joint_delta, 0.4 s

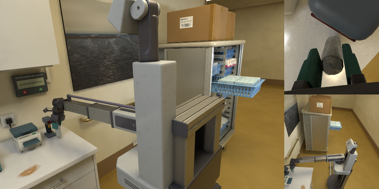R joints -10 172 218 8 -77 -32, 864 171 102, 20 17 -97, 66 -75 0, 33. Torso joints 719. Base. Camera -398 577 641, 66 -70 -27, -73 -68 -4

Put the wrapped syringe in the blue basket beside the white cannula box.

R500500500500500500498 T535
